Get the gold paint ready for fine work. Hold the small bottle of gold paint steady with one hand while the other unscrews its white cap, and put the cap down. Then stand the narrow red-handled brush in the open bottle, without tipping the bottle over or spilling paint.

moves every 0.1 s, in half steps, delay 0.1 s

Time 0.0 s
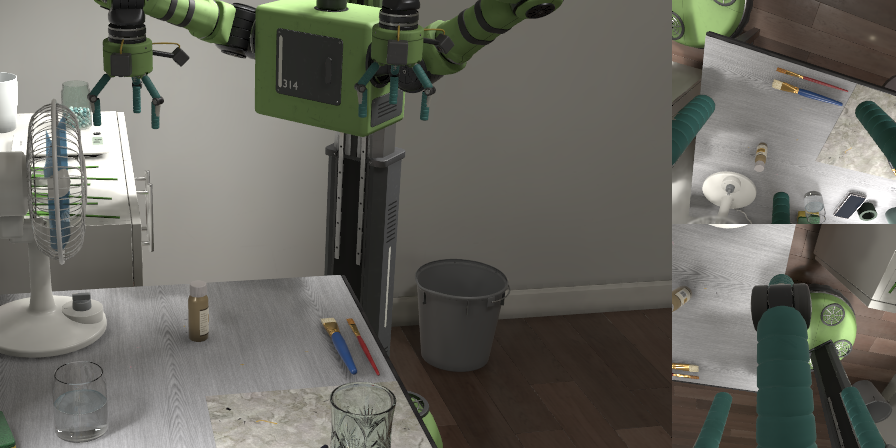C522 R415641719500600500416500554102e401595787 L528627696500600500584500446102e587579732

hold
R500506500 L500506500
R500518500e500518500 L500518500e500518500
R500538500e500536500 L500538500e500536500
R500556500e498552500 L500554500e500552500
R500560500e498556500 L500560498e502556499
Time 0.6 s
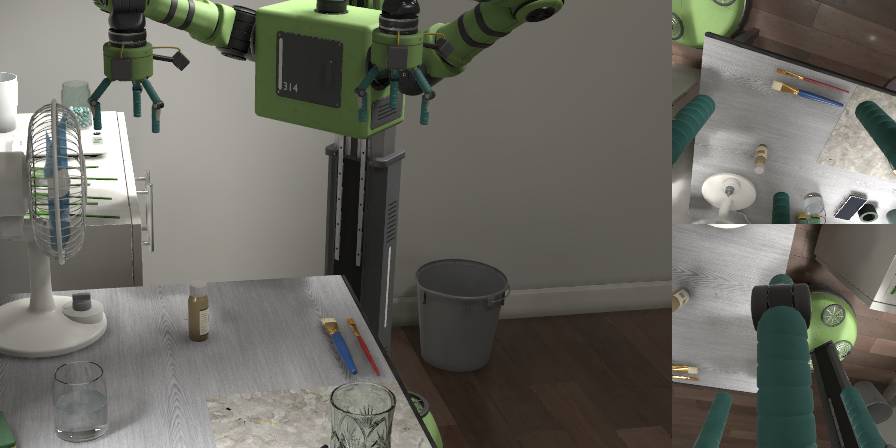C522 R415645719500600500416500554102e400600787 L528631696500600500584500446102e588584732

R500558500e498556500 L500558500e502554499
R500552500e500552500 L500554500e500552498
R500544500e502548500 L500546500e498548501
R500532500e504538499 L500532500e497540503
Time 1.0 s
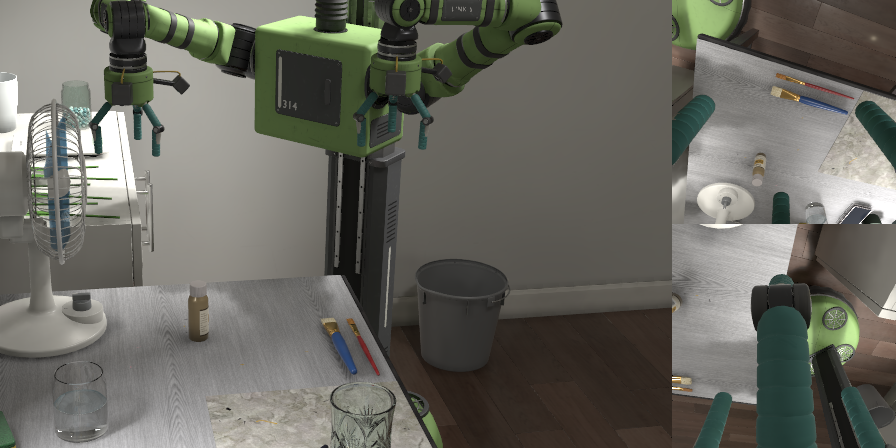C522 R415656719500600500416500554102e400610787 L528641696500600500584500446102e588593731

hold
hold
hold
hold
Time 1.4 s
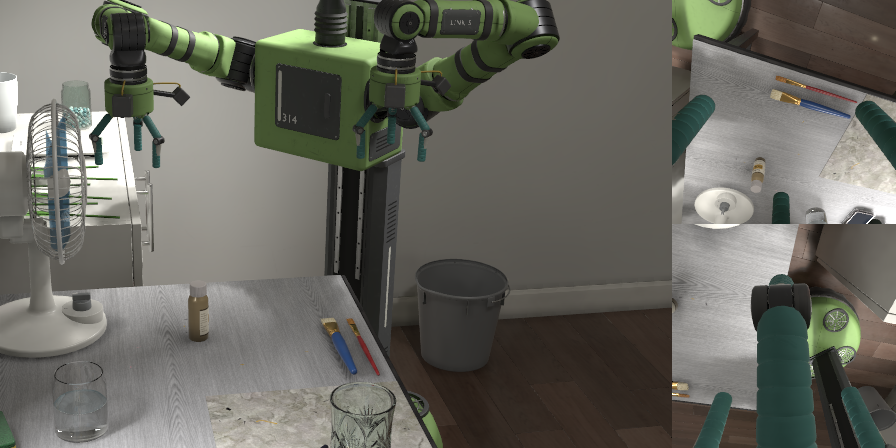C522 R415658719500600500416500554102e401613787 L528644696500600500584500446102e587596732

hold
hold
R508508494493500496460 L492506498500510500460
R518516486485502494500 L484514496500524500460
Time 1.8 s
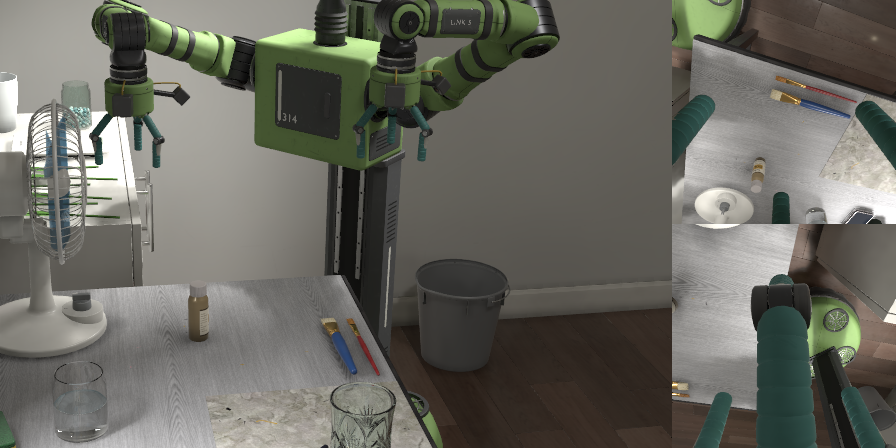C522 R415659719500600499416501554102e400613787 L528644696500600500583500445101e587596732

R531530477474502489500 L473524493500540500460
R539538469467502485500 L466530489500552500461
R544544464461502484500 L462534488500560500500
R544544464459502482500 L460534488500564500500
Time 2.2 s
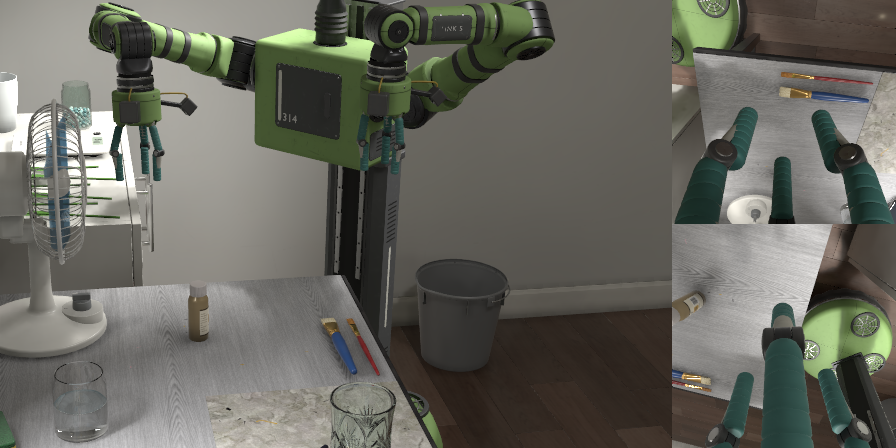C522 R422665714508598481417517554062e395617791 L522649695500600500564500423046e583597728

R544546466457504481500 L462534488500564500500
R542548465457504481500 L462536488500562502500
R540550465457502481500 L462536488500562502500
R540550465459502482500 L462536488500562502500
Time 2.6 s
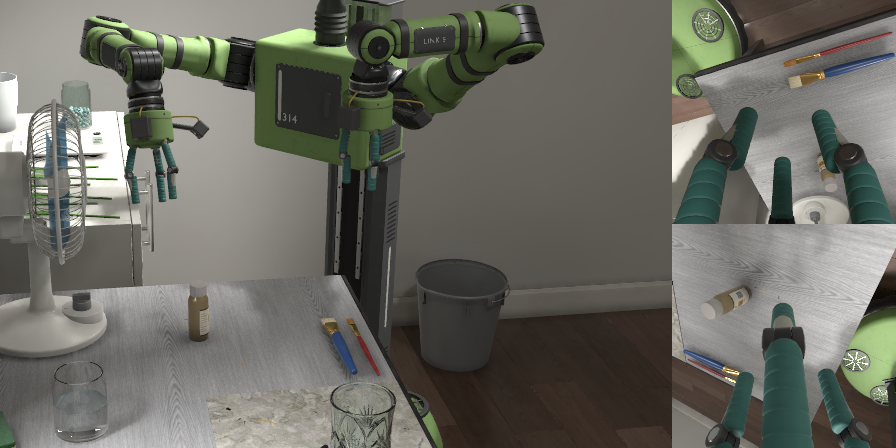C522 R429673707517588456422539548062e390625796 L515655693500600500530500405046e578598723

R537552468459502482500 L462534486500562500500
R535552468459502482500 L460534488500562500500
R531554468459502482500 L460534488500562500500
R528554470459502482500 L460536488500562502500
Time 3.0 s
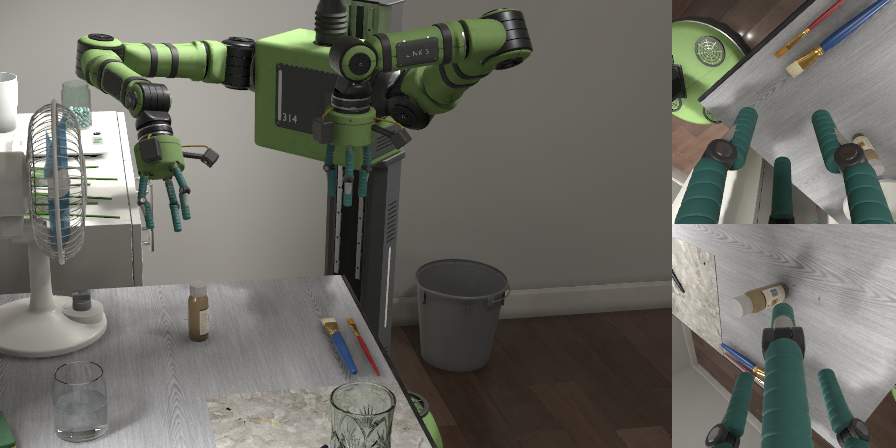C522 R435682701526572436428558537062e386636799 L508662690501600501492501400046e572599718

R528556472459502482500 L460536488500562502500
R526558471459502482500 L462536488500562502500
R526558471458500479500 L462534488498564500500
R521558472458500479500 L462534488498564500500
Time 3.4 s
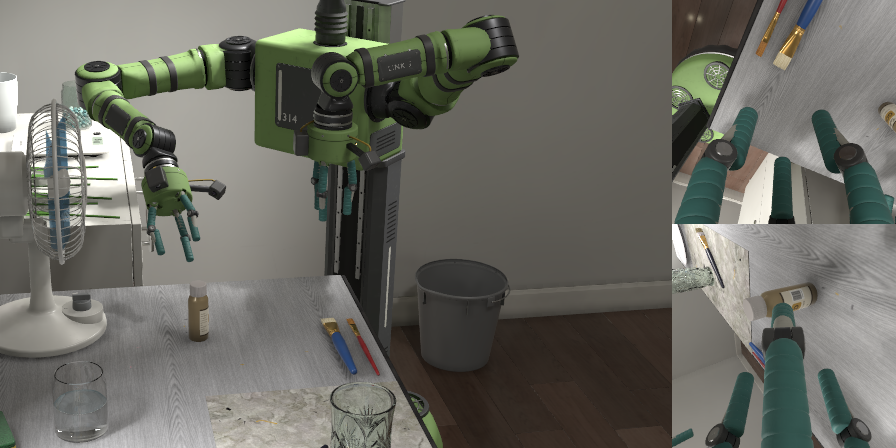C522 R440692696532551420436574521062e386653801 L501668688500600500455500411046e566601714

R519562474459500482500 L460534488500564500500
R515566475463502484500e555654528 L462534488500560502500
R512568478472502489500e558630523 L468528490500552502500
R507560481484502492500e552594513 L475522492500540502500
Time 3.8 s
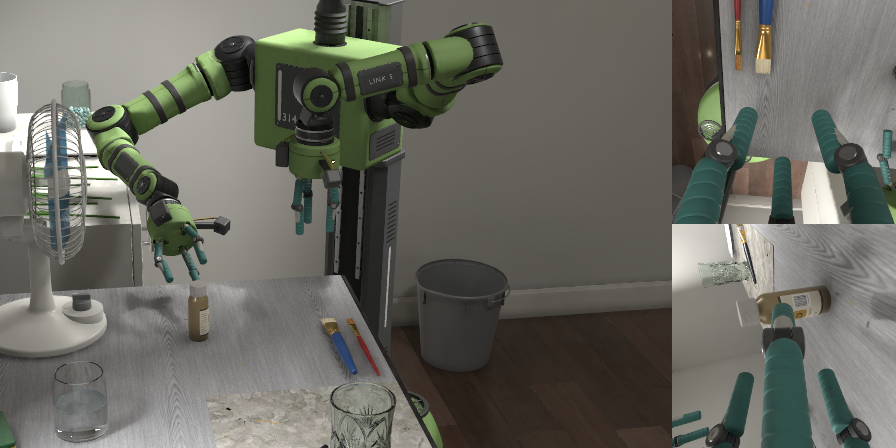C522 R444704692537528411445583503062e394678806 L495674686500600500425500434046e559604710

R503538488491502496500e532548504
R501516494496502499500e514522501 L495506497500510500500
R500504498e504506501 L500502500
Re500502500
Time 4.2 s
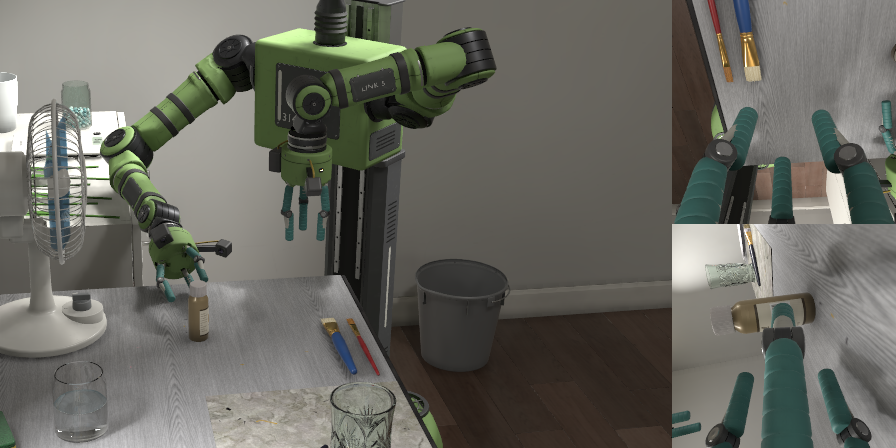C522 R444709690537524410446584500062e398684806 L493676685500600500418500442046e557605709

hold
R501500496 L500500502500502500500
R510502478 L495502505500516500500
R518504455e529506458 L487504509500536500500
R526506436e539506444 L478510515500564500500
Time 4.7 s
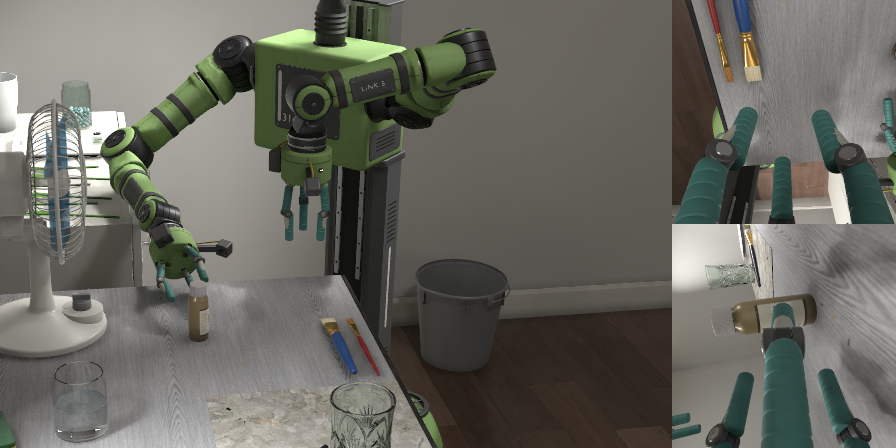C522 R445709688537524410446584500062e399685803 L492676686500600500416500446046e557606709

R527504433e540500438 L468514519500586500500
R527504433e539492436 L466518522500598500500
R524502438500500500494 L466518522500602500500
R517504457 L468522521500602500500
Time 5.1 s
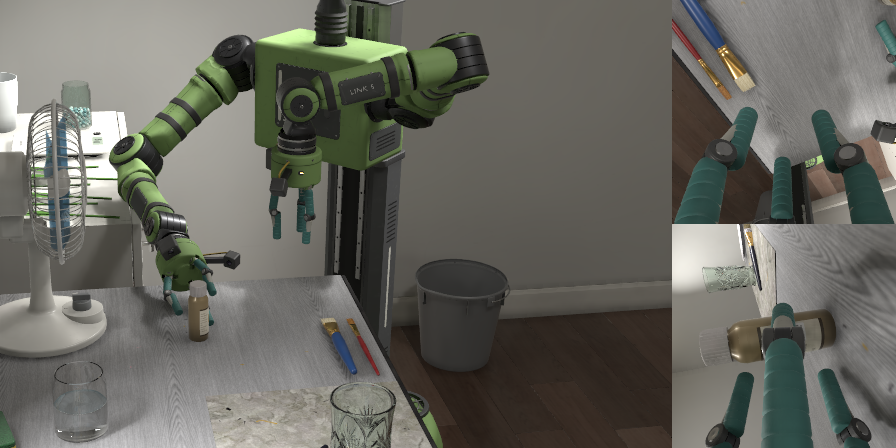C522 R450710676537524410446584500062e407684791 L487678689500600500400500495046e553608707

R507508479500500500493 L470526519500604500500
R499512496 L473530518500604500500
R496508499 L478532515500600500500
L485532511500584500500
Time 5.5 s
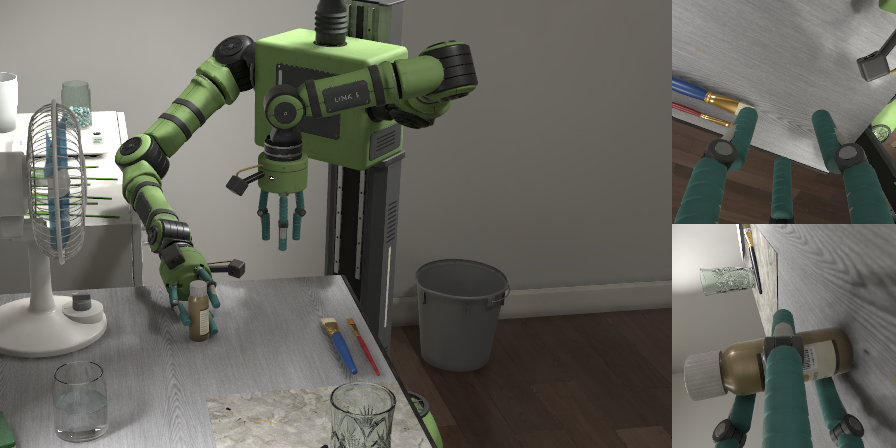C522 R451711672537524410446584500052e408683788 L482683693500600500417500556046e548611705

R500502500500500500482 L493526504500566502500
L498516501500538502500
hold
L500502502500504500500
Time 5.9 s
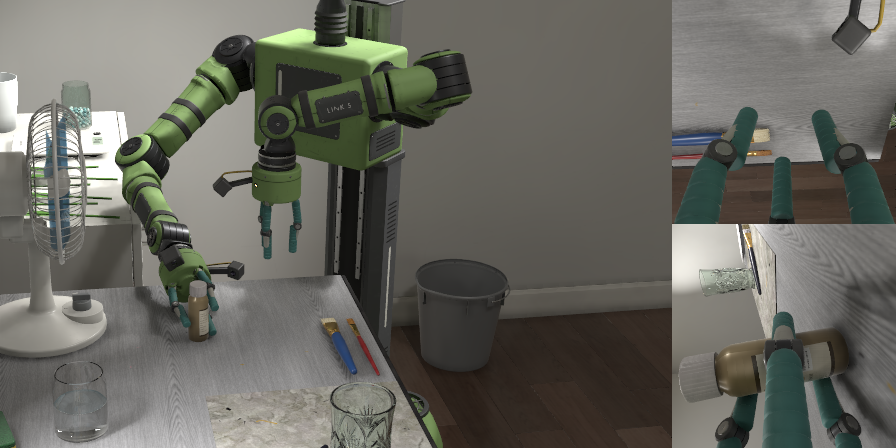C522 R451711672537524410446584500047e408683788 L480687694500600500443500582046e548614704

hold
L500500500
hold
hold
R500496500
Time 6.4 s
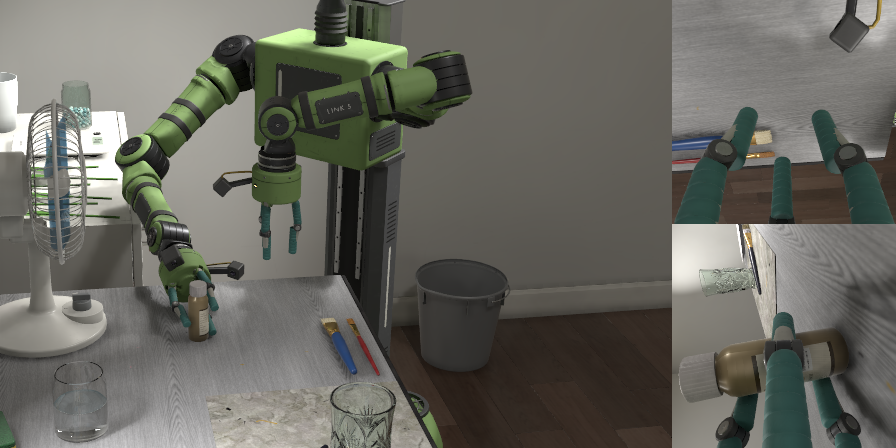C522 R451711672537524410446584500047e408683788 L480687694500600500443500582046e548614704

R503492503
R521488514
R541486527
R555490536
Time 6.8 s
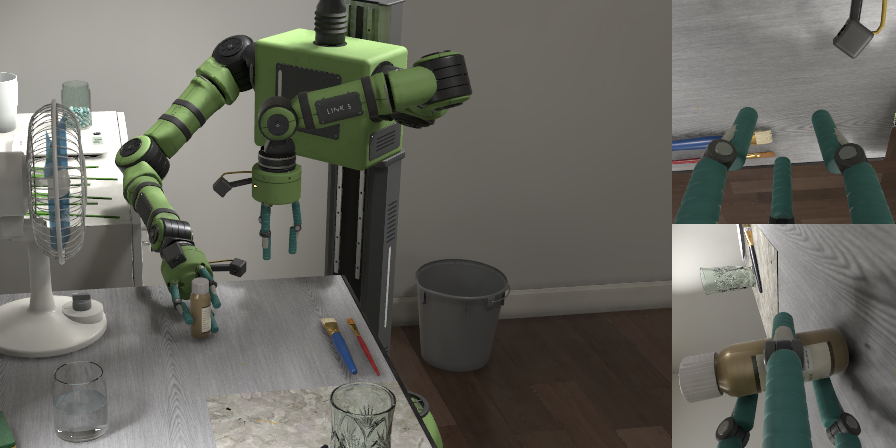C522 R454710674537524410446584500048e409686791 L480687694500600500443500582046e548614704

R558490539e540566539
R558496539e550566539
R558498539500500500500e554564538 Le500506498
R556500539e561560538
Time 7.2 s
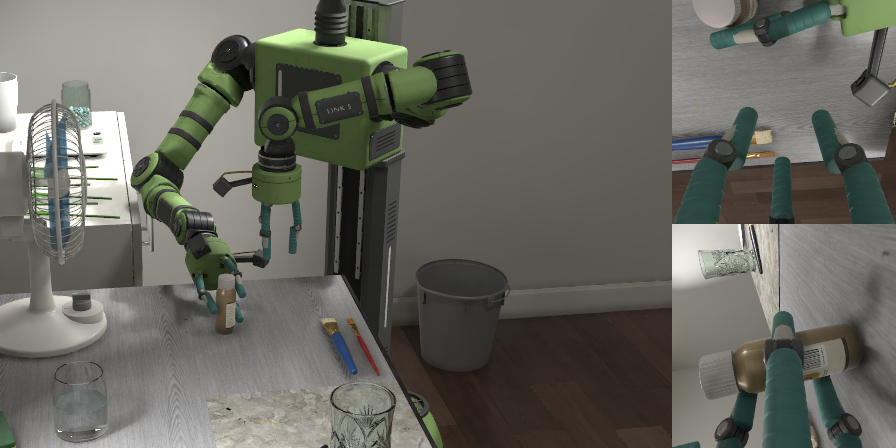C522 R465709681537524410446584500049e417697798 L480687694500600500443500582046e548614704

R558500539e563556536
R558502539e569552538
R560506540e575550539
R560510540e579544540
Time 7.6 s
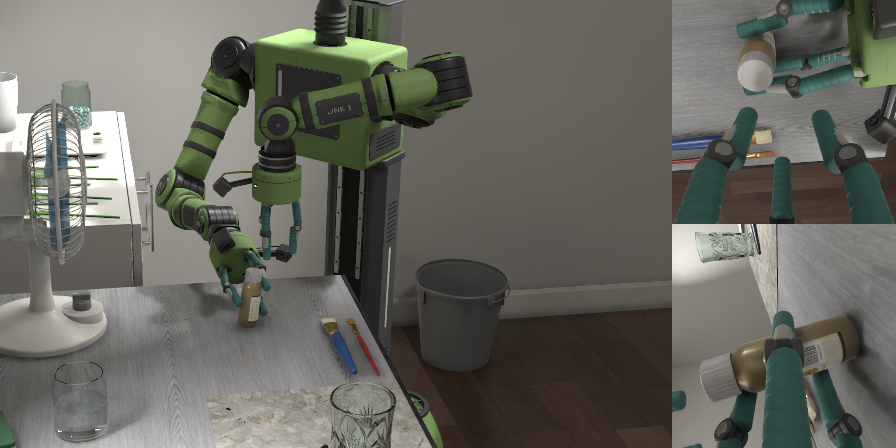C522 R475708688537524410446584500050e429707804 L480687694500600500443500582046e548614704

R555516536e577538540
R541520527e558526531
R523524514e536516519
R511526505e516506508
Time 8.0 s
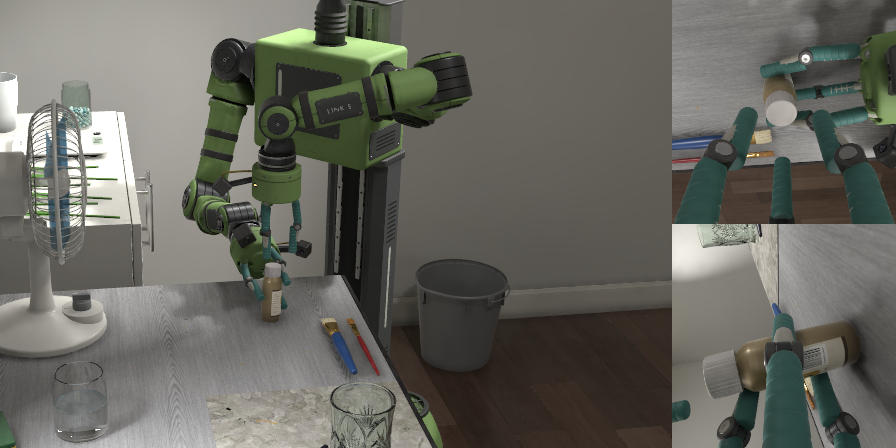C522 R481708693536522409445584498045e440712809 L480687694500600500443500582046e548614704

Re505502503
hold
R510526502
hold
R508524502509498498500
R503514497514500495500
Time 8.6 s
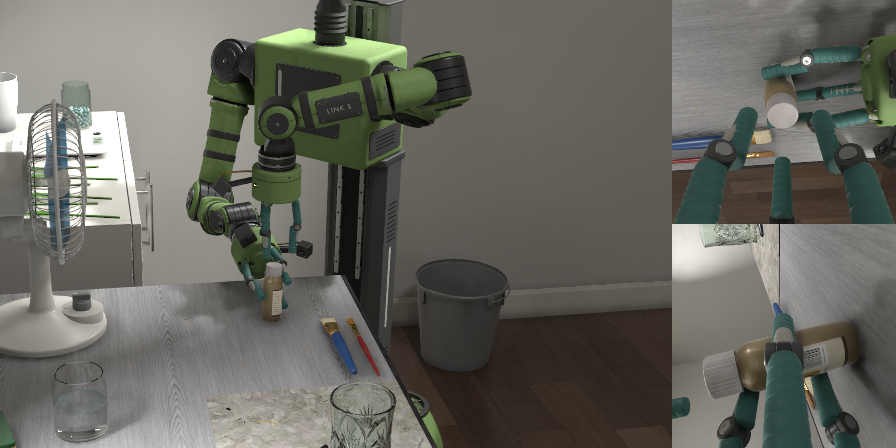C522 R481708693536521409445584498045e440712810 L480687694500600500443500582046e548614704

R498506491518500492500
R496504491518500492500
hold
R499502498
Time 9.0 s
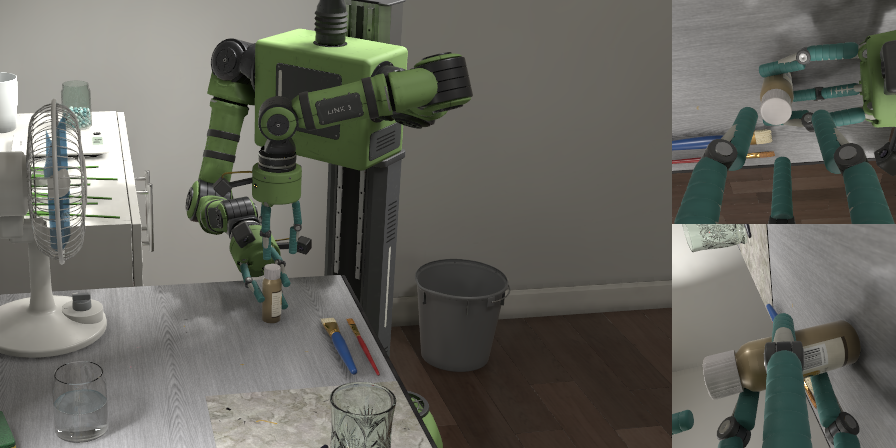C522 R481708692537528411448585506045e440711807 L480687694500600500443500582046e548614704

hold
hold
R498502500500500500510
hold
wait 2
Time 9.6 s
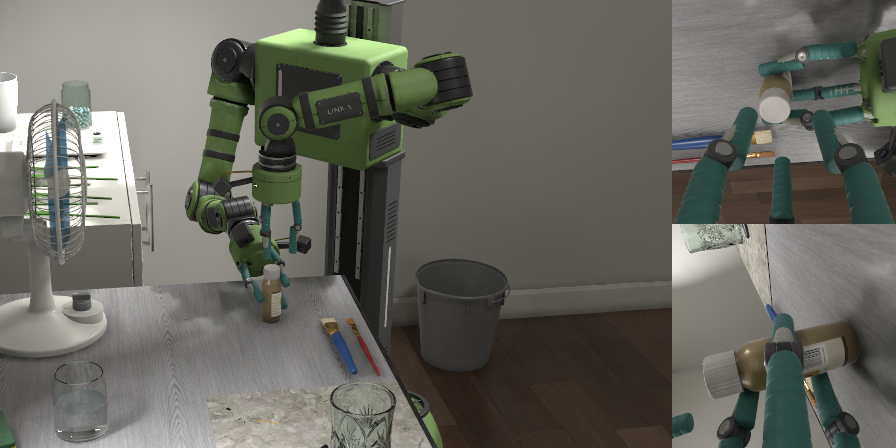C522 R481708692537528411448585506045e440711807 L480687694500600500443500582046e548614704

hold
hold
hold
hold
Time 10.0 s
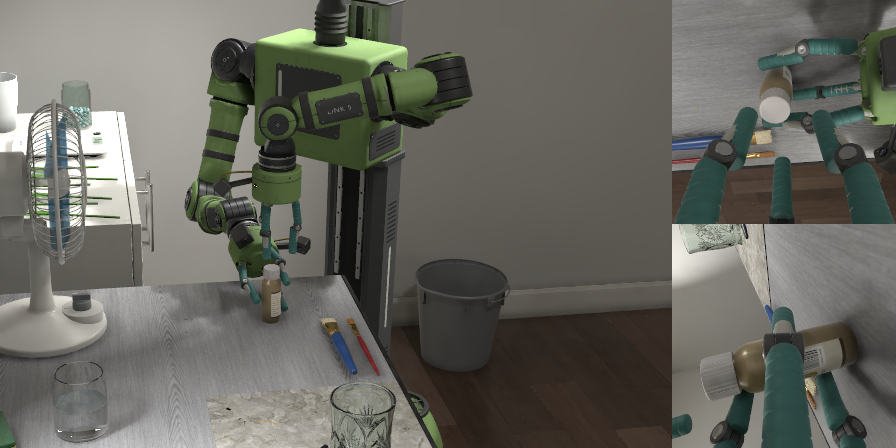C522 R480709692537529411448585506056e440711807 L480687694500600500443500582046e548614704

R502498499498500500500
R505502497493500502500 L498502500
R505508495488498505500 L499504498
R505512497490498506500 L497506495
R500514498495500505496 L498506493
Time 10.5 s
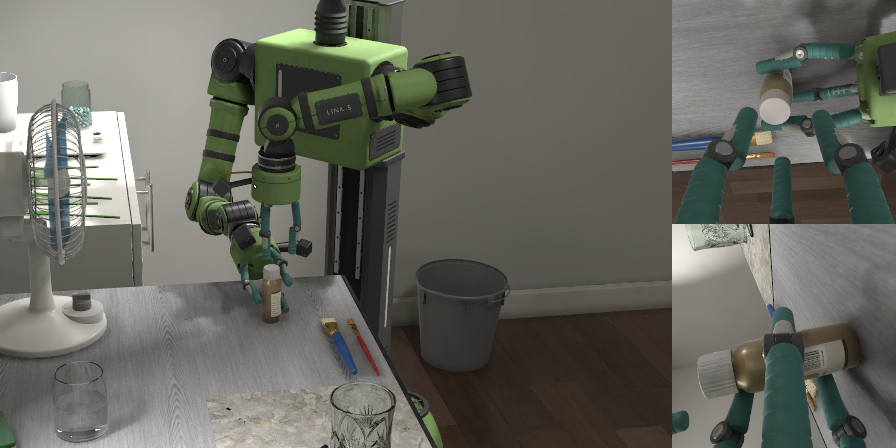C522 R481710691537525410446584501056e440711808 L480687693500600500443500582046e548615703

R500512498498500501500 L496508491
R500510500 L496508491
L496506493
R498502500 L497504495
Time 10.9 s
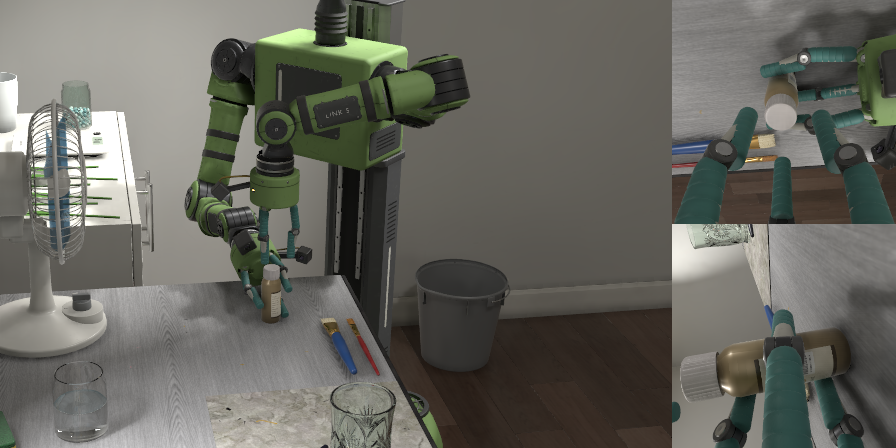C522 R481711691536524410446584500052e440711808 L479689692500600500443500582046e547615703

L499502498
hold
hold
R500500500500500500482
hold
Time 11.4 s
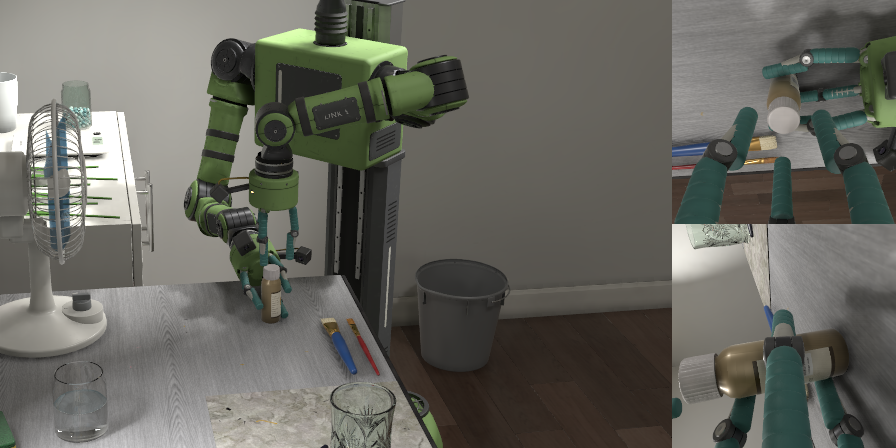C522 R481711691537524410446584500051e439711808 L479689692500600500443500582046e546616703

hold
hold
hold
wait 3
L498514500
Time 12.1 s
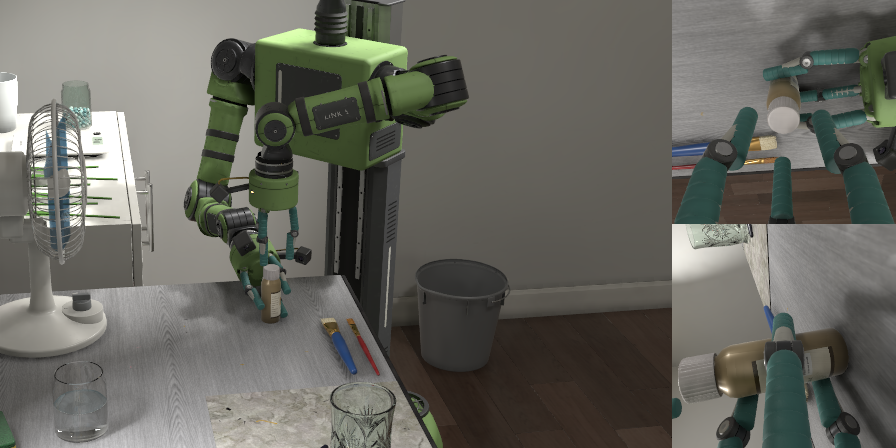C522 R481711691537524410446584501046e439711808 L479689692500600500443500582046e546616703

L498526500
L498536500
L498534500
L500526500
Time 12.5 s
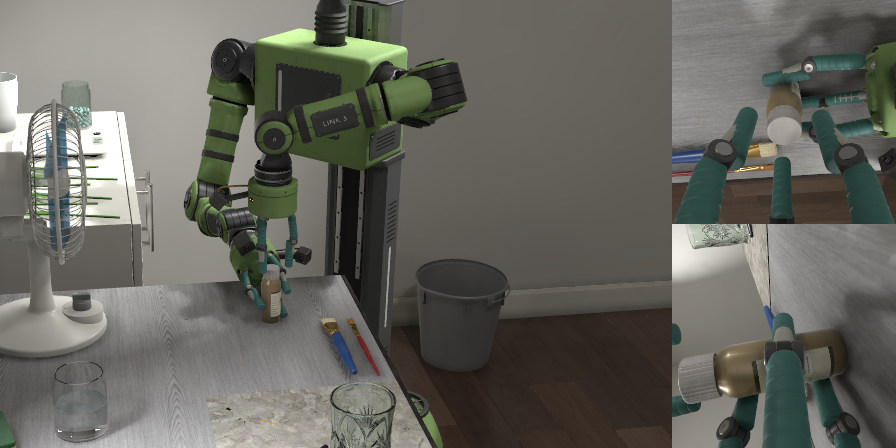C522 R481711691537524410446584501046e439711808 L479694691500600500443500582046e545618702

hold
hold
hold
L500500500500500500466
hold
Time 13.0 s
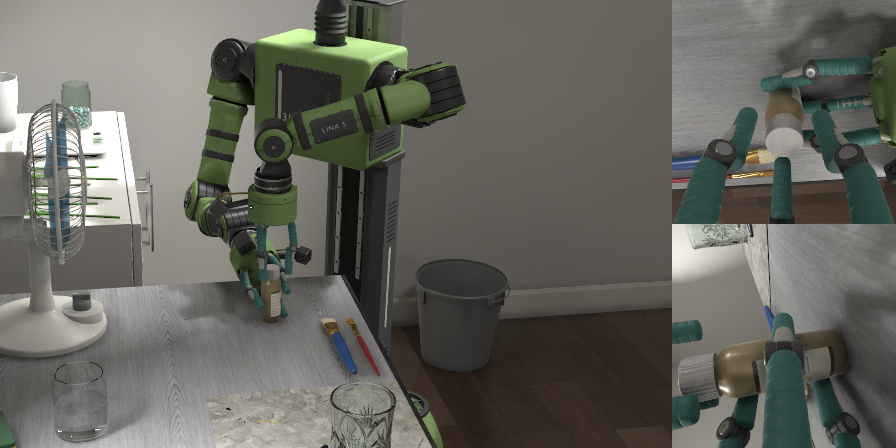C522 R481711691537524410446584500046e439711808 L479696691500600500443500582046e545618702

hold
hold
hold
hold
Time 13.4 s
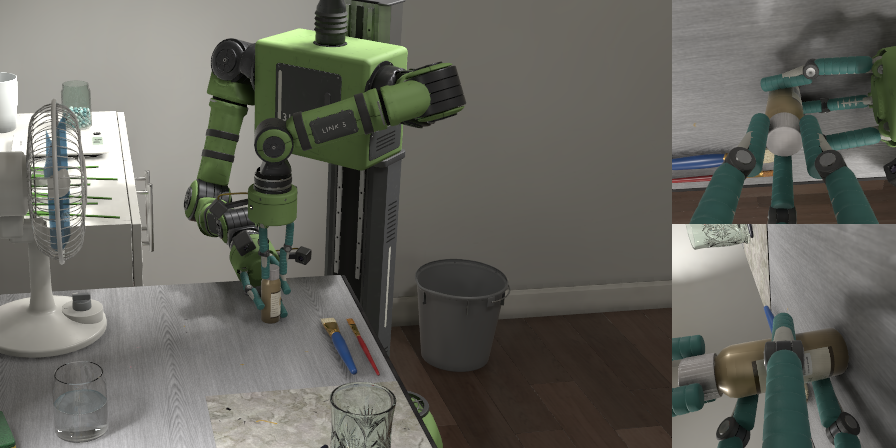C522 R481711691536524410446584501046e439711808 L479696691500600500443500582027e545618702

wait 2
L500498500500484500500
L500498500500464500500
L500498500500426500500
L500498500500394500500
L500498500500372500500e495486505
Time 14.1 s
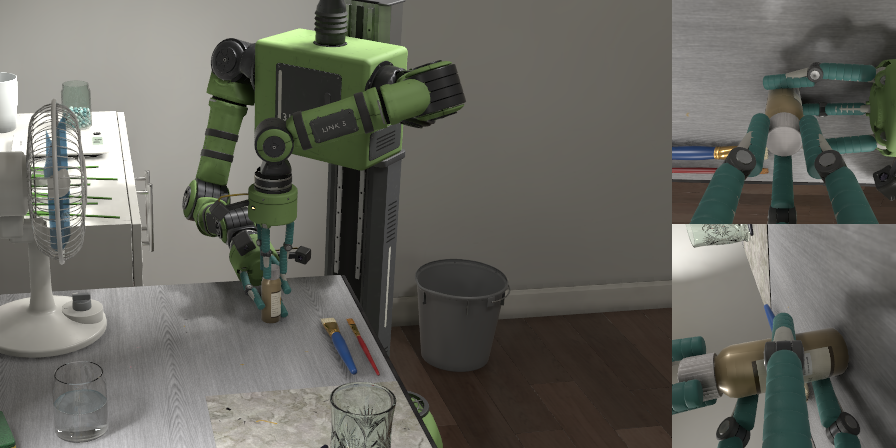C522 R481711691537524410446584500046e439711808 L479696691500600500423500564026e544617703

L500498500500366500500
L500498500500366500500
L500498500500366500500
L500500500500366500500
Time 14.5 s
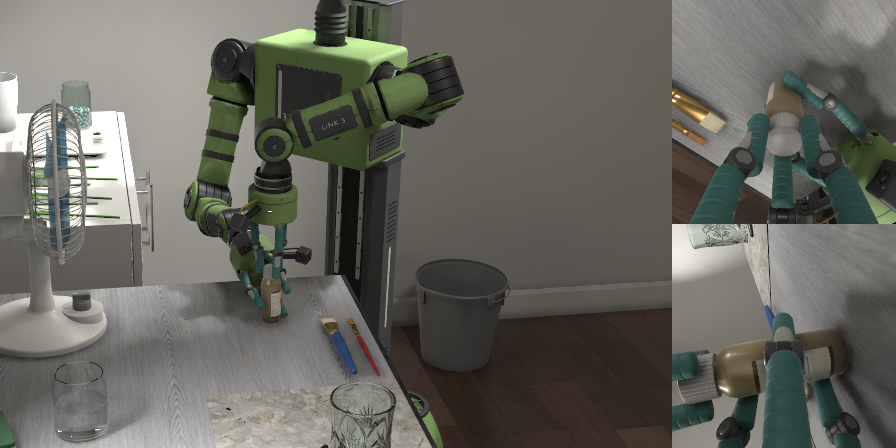C522 R481711691537524410446584501046e439711808 L479695691500600500401500488026e543614704

L500500500500366500500e494484507
L500500500500366500500e497492503
L500498500500366500500e500498500
L500498500500366500500e500500500
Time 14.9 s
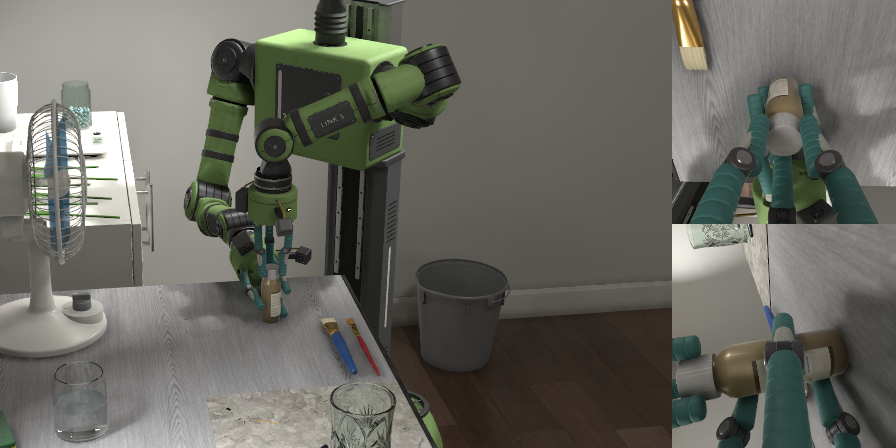C522 R481711691537524410446584501046e439711808 L479695691500600500441500419026e542612705

L500500500500366500500e500500500
L500500500500366500500e500500500
L500500500500366500500e500500500
L500500500500366500500e500500500
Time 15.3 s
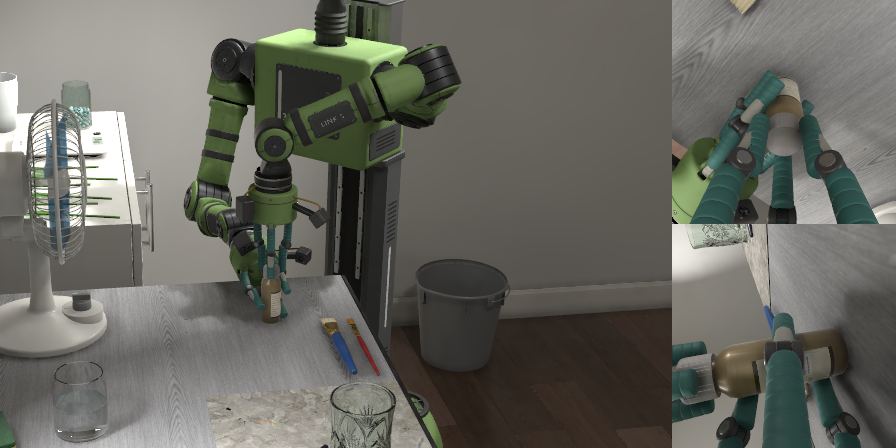C522 R481711691537524410446584501046e439711808 L479695691500600500519500402026e542612704

L500500500500368500500e500500500
L500500500500366500500e500500500
L500500500500366500500e500500500
L500500500500366500500e500500500
